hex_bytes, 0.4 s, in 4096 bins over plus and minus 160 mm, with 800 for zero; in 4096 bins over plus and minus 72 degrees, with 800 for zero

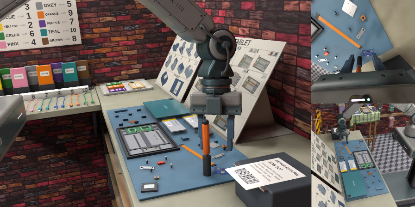R 117 296 652, -4 99 -15, 95 0 -30, 50. Base. Camera 359, -2 28 96, 100 8 0

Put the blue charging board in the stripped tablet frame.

7A18BE91480E7E78588C9800800800
